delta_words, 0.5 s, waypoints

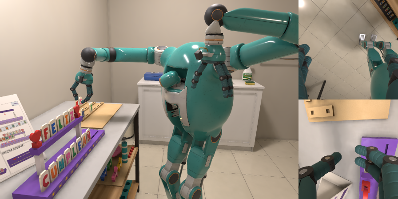R -356 298 1054, -27 96 5, 95 28 -12, 23, tips 0 -20 145, 12 20 147, -12 19 147. L 211 162 715, 0 100 0, -56 0 83, 126, tips 0 75 145, 12 -74 147, -12 -74 147. Base. Camera 488, 0 27 96, 100 0 0

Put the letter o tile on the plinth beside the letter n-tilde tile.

R left 95 down 60 away 154 tipnear 1 tipright 2 open 1t500500500i500500500m500500500 L right 0 tipaway 0 B500500500
